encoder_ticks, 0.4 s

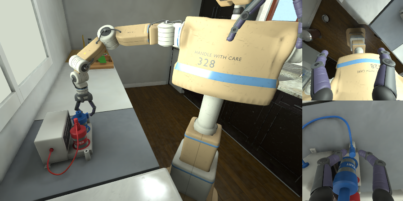R joints 78 74 -122 63 -49 15 -41, 261 -648 85, 0 1 -100, -60 80 1, 29, tips 0 -23 146, 0 22 147. L joints 170 -1 -125 91 -46 79 -80, 275 72 579, 0 0 -100, 0 -100 0, 126, tips 0 75 146, 0 -74 147. Torso joints 714. Base. Camera 759 2 609, -79 -37 -48, -45 89 6
2940,2894,660,2765,1490,2223,1577,29,0,-23,146,0,22,147,3978,2036,630,3083,1528,2946,1136,126,0,75,146,0,-74,147,714,0,0,2048

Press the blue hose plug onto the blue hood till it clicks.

2940,2890,660,2760,1489,2225,1577,29,0,-23,146,0,22,147,3978,2036,629,3083,1528,2946,1136,126,0,75,146,0,-74,147,714,0,0,2048
